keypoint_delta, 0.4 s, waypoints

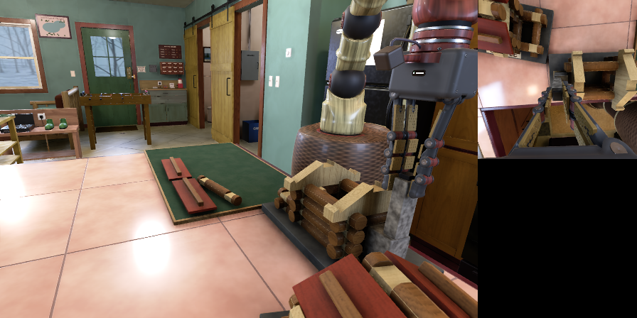R 251 150 388, -4 100 -2, -36 0 93, 21. Camera 331, 0 30 95, 100 -1 0

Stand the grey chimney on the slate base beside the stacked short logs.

R497502499493500519508500479
